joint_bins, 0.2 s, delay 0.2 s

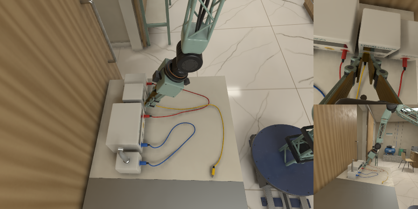R joints 15 55 115 -5 -20 0, 861 -207 55, 50 -10 -86, -17 -98 1, 16. Torso joints 295. Base. Camera 806 285 818, 3 -53 -85, -99 13 -11

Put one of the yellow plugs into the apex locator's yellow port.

128 128 128 131 129 125 46 128 128 128 128
